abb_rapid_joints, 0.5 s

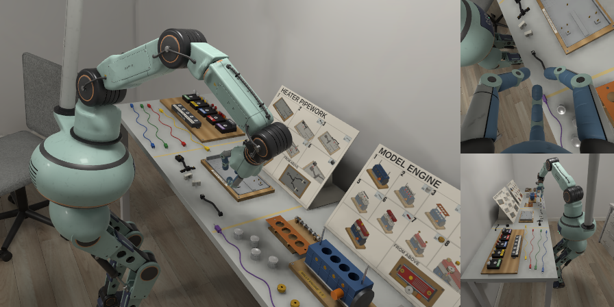R joints 69 49 68 23 100 -15, 216 -425 171, 4 67 -74, 49 -66 -57, 25, tips 0 -21 147, 18 10 146, -18 10 146. Torso joints 258. Base. Camera -364 -1293 807, 48 73 -48, 86 -50 9
MoveAbsJ [69.2,49.4,67.6,22.7,100.3,-14.8], vmax, fine, tool0;
g_MoveTo 25.2;
Set_thumb [0.0,-20.8,146.7];
Set_index [17.8,10.1,146.4];
Set_middle [-17.8,10.1,146.5];
Set_torso [257.6];
Set_base [0.0,0.0,0.0];

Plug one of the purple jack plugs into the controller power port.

MoveAbsJ [69.2,56.5,57.8,15.5,100.5,-6.4], vmax, fine, tool0;
g_MoveTo 25.7;
Set_thumb [0.0,-21.1,146.9];
Set_index [18.2,10.5,146.6];
Set_middle [-18.2,10.5,146.6];
